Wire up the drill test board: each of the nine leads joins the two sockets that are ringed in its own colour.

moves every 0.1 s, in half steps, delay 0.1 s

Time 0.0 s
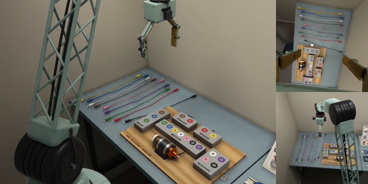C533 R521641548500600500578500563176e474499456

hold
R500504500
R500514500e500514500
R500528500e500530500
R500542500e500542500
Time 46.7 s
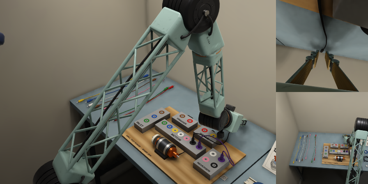C533 R614718511557554562426500567031e535558440

R500506502
hold
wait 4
R500500500500500500469
hold
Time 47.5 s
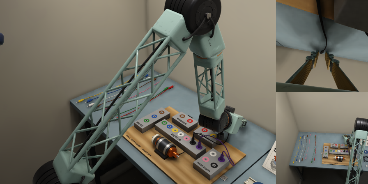C533 R614719512556554562426501567031e536560441

hold
hold
hold
hold
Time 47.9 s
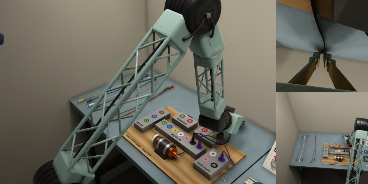C533 R614719512556554562426501567012e536560441

hold
hold
R497474496502500500500
R491446491506498499500
R474422478509488503500
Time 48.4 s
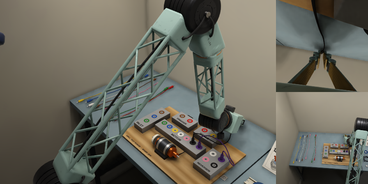C533 R614716511557553563426500567012e536559441

R462418467513480508500
R451428459514474514500
R449446459513470518500
R454458463509468519500
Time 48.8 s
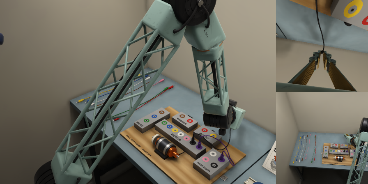C533 R606700505546551573419491557012e529548427

R458462462505466519500
R460466466499464518500
R464466467494464515500
R467466471490464512500
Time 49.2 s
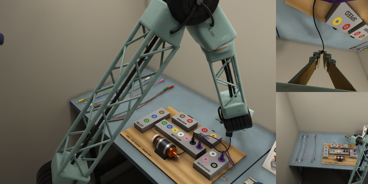C533 R597692497522554582410479538012e527542413

R469466470485464508500
R471466472479462505500
R471466470472464502500
R473466470465464499500
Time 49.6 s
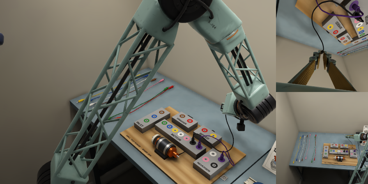C533 R591685491499564577404478517012e522538407

R473466472461466496500
R475468470456468493500
R475470470454470489500
R475472468449472486500
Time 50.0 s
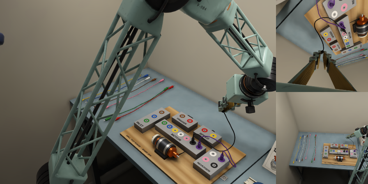C533 R585678485486582555401484499012e512533408

R475476468447474482500
R474478464444474480500
R476482461444476476500
R477488459441478475500
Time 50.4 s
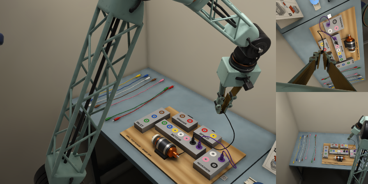C533 R579673477491597521401494485012e500528413

R478494453443480471500
R479500447442480469500
R476508435442478469500
R472518425443478471500
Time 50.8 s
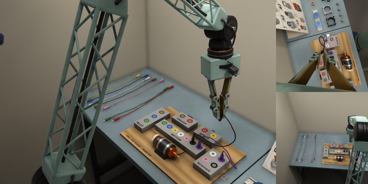C533 R574672467511598483405505471012e488525420

R468542412449482482500
R463566405459490494500
R471590419469498509500
R481600446476502516500
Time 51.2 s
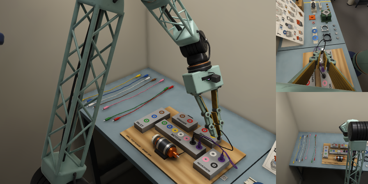C533 R567682448524586455409504459012e485526428

R494590475482504517500
R497566492488502512500
R498534500
hold
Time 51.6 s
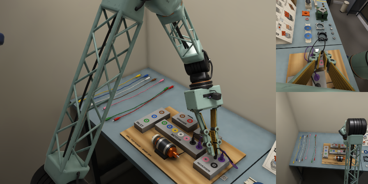C533 R566698444515582445409490461012e499535440

hold
hold
hold
R500514500
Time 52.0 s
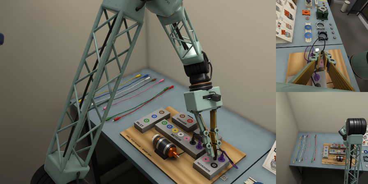C533 R566699444515583446409491460012e499536440

R502528500
R502534500
R500526500
R498514500
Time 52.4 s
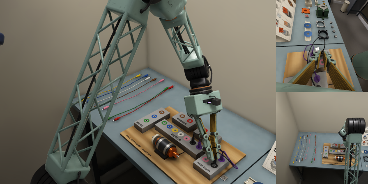C533 R566704444515582445409490460012e502538443

hold
hold
R500512500
R500520500
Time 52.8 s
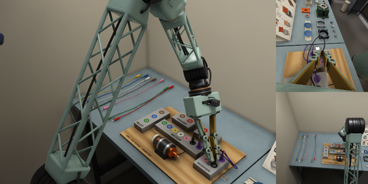C533 R566705444516582445409491460012e503539444

R500526500
R498526500
R500524498
hold
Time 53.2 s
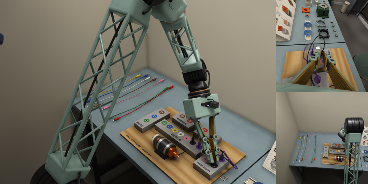C533 R566707444517581444409491460011e504540446

hold
R500508498
R500498498
R500496498
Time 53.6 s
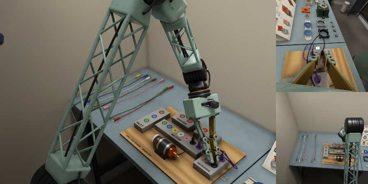C533 R566707444516582445409491460011e504540446

hold
R498496500
hold
R500500500500500500500
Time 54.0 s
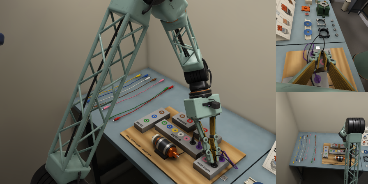C533 R566707444516583446409491460011e504539444

hold
hold
hold
R500500500500500500512
hold
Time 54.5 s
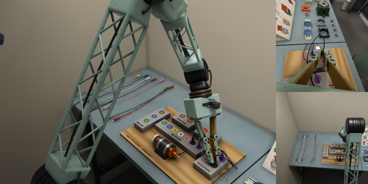C533 R566707444515583446409491460011e504539444

hold
hold
hold
R492486515500498498500
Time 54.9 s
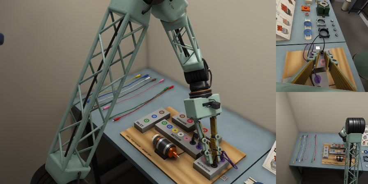C533 R566707444515583447409491460024e504539444

R486466537501492496500
R469444562505486493500
R457432578509482493500
R441426590509478495500
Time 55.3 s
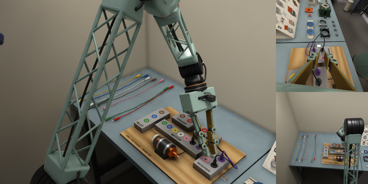C533 R563701451520583449411494455024e496536443

R430430596508474499500
R420442599503470508500
R413454601501468516500
R409468603496466527500
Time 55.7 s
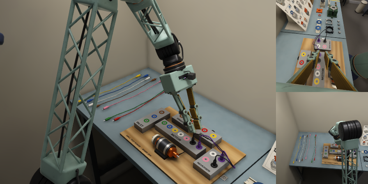C533 R549686470531585458421498439024e477527440

R403476602493464533500
R401488603492462540500
R399496603491460546500
R401502605492458552500
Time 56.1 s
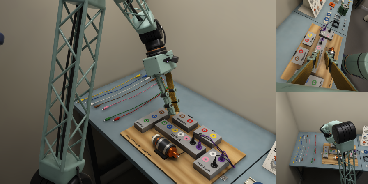C533 R529680492525589461442481421024e468527445

R401508605495458557500
R401514605497456561500
R403520604500456563500
R403526606504456564500
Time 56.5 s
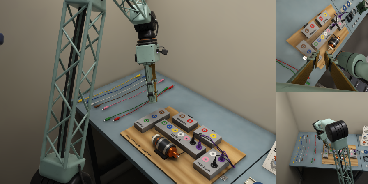C533 R508681514504592461480462410024e468534459

R405528606506458566500
R407534606510458565500
R408540608514460563500
R409544605515464558500
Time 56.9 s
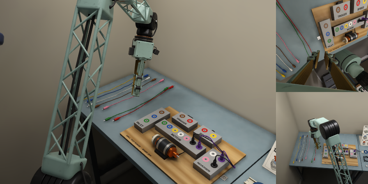C533 R488686536478589459527465410024e472547477

R413548603517468554500
R418554596515472546500
R425558587514476538500
R445556565510486527500
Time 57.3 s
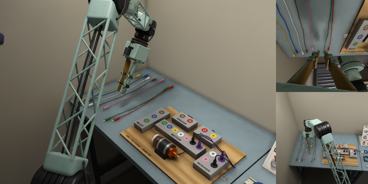C533 R470695557459581458558488420024e474564497

R470548539507494517500
R488528516
R499514506503502506500
hold
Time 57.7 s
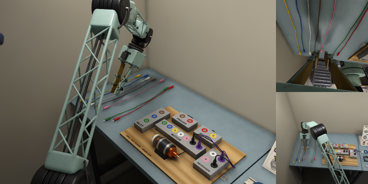C533 R462704566453577457566498425024e473576507

hold
hold
hold
R481512483493500509500
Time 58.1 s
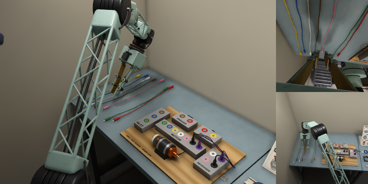C533 R462705566451576458565500424024e474576507

R462526465485500519500
R453550457476500528500
R455562460473502533500
R469560472480502525500
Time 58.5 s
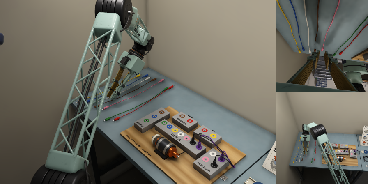C533 R456710561444567451565500424024e476583511

R481544485488500514500
R493522493
R498510498498500500500
hold
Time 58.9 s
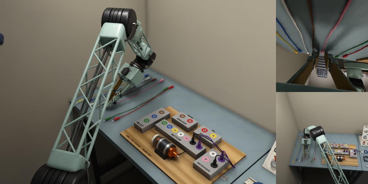C533 R451719557436554445565500424024e479595518

hold
R500500500500500500476
hold
hold
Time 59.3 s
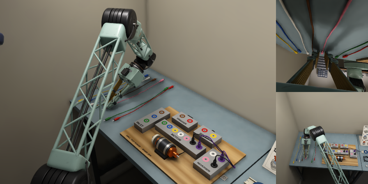C533 R451719557436554445565500424022e479595518

hold
hold
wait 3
R503488504
R507474509502500498500
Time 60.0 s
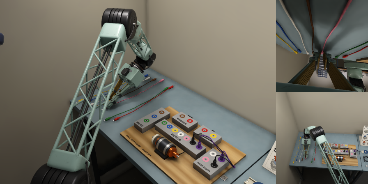C533 R451719557436554445565500424011e479595518

R523450521505500495500
R542430538508500489500
R566416560517500481500
R583412578524500472500
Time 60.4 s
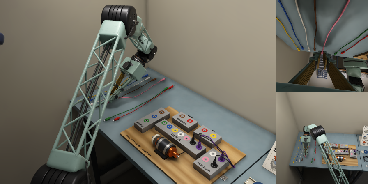C533 R456710561438559447565500424011e479590515

R601410591533500462500
R611408598538500456500
R612406598543502449500
R610408596548502446500
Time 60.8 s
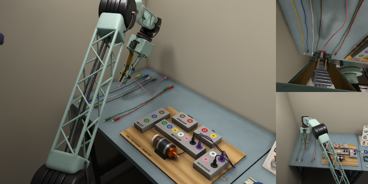C533 R476691579455581461565500424011e479579508

R610408592552500441500
R609406590551500439500
R605400587551502439500
R600390582550502442500
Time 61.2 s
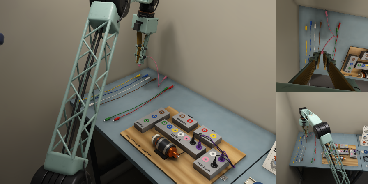C533 R499672598488599490564500423011e473564496

R582382568546502446500
R563384555541502451500
R544396538532500459500
R528416526525502468500
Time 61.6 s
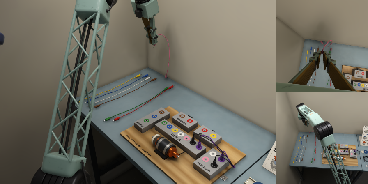C533 R517648612523595519563501422011e465550483

R512446512517502477500
R503468504510502486500
R500488502505502493500
hold
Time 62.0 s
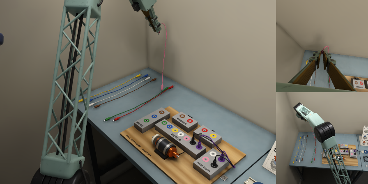C533 R521635615539587531562500422011e460543476

hold
hold
hold
R501484496502502498500
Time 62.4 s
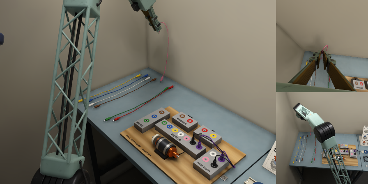C533 R521635616540586531562500421011e459543476

R502464490502506498500
R507440481502508498500
R514436475500508498500
R521452466500510498500
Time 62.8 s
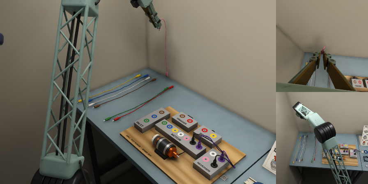C533 R521628614542585531559500419011e458541473

R526474458500512498500
R532494446500514498500
R537500438500514498500
R543500428500516500500
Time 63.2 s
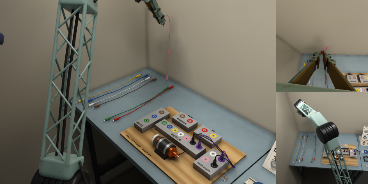C533 R526622605545585528553500415011e459537467

R550498421498516500500
R559500414498518500500
R567500409498518500500
R572500404498520498500
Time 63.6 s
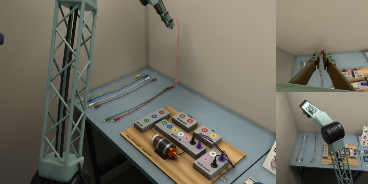C533 R537622589548584524543501410011e460532457

R576500401496522499500
R578506403496524499500
R582514402496524499500
R580524404498524498500
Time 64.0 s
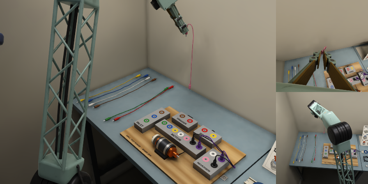C533 R552622568551584517530501404011e464527447

R580530404498524498500
R580542404498524498500
R580552402498526498500
R570560394498528498500
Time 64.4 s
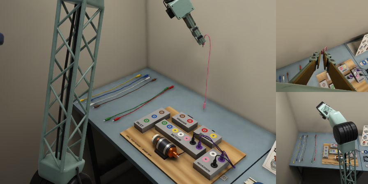C533 R569628548553584509514501401011e469526441

R559570384498528498500
R534580365498530498500
R511588349496536499500
R486590330496544499500
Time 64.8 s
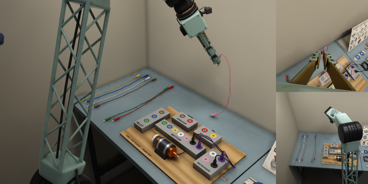C533 R581643523554584498494502400011e473525435

R466594321496550499500
R449596318494556501500
R441596327494558503500
R437598344492558503500
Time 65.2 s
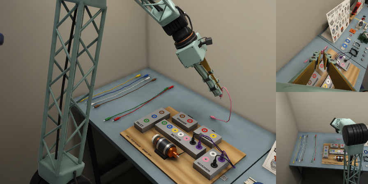C533 R575662487553583482463504407011e472522428

R436594362492554503500
R443596392494548503500
R457594418494540503500
R472584450497530505500
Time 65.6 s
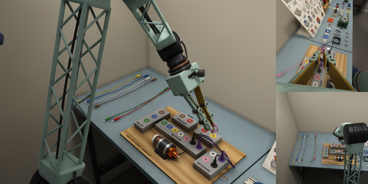C533 R562682458543582463432503426011e476524430

R484568476497518505500
R491546493498510502500
R496528499
R498512500
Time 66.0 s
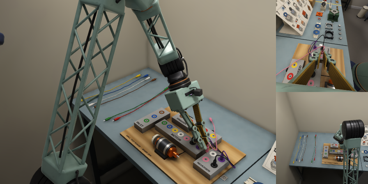C533 R558697451536582455422500438011e485529439

hold
hold
hold
hold
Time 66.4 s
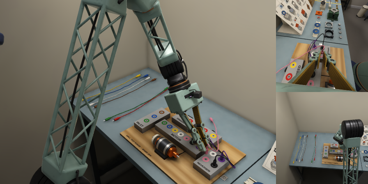C533 R558698451536582455422500438011e485530440

hold
hold
R502516500
R502530500
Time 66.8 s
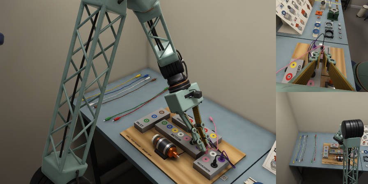C533 R558698451536582455422500438011e485530440

R502536500
R500526500
R500514500
hold
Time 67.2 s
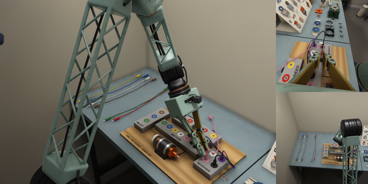C533 R558704451536582455422500438011e489533444

hold
R500512500
R500522500
R500526500
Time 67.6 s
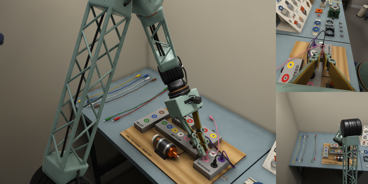C533 R558705451536582455422500438011e489533444

R500526500
R500522500
hold
hold
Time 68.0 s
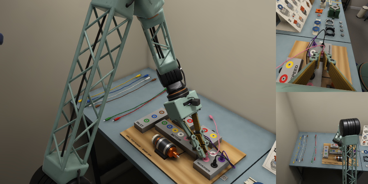C533 R558707451537580454422501438011e491535447

R500508500
R500498500
R500496500
hold
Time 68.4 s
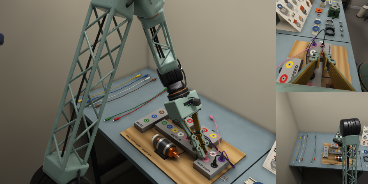C533 R558707451536581455422500438011e490535446

hold
R500500500500500500500
hold
hold
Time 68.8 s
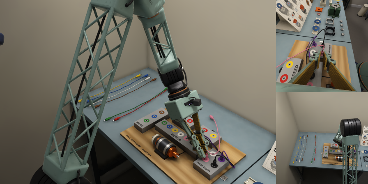C533 R558707451536582455422500438011e490534445

hold
R500500500500500500512
hold
hold
